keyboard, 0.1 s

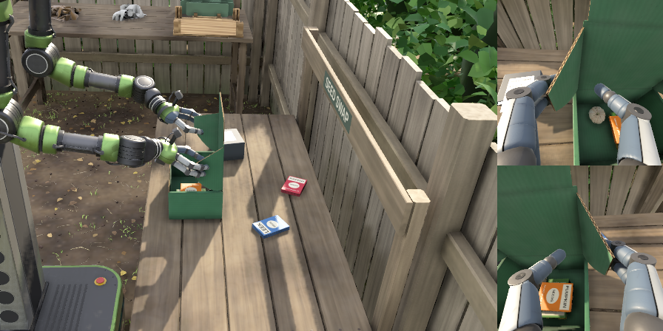R -93 843 1369, 89 42 16, 17 0 -98, 48, tips 0 -31 145, 12 33 146, -12 37 147. L -116 843 1609, 91 43 0, -1 0 -100, 46, tips 0 30 145, 12 -31 147, -12 -35 147. Base. Camera 1048, 3 52 85, 100 -6 0

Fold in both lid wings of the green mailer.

R> a3 w7 q1 x20 L> a2 s8 e1 x11 thumb 0 -5 -1 index 0 3 0 middle 0 3 0
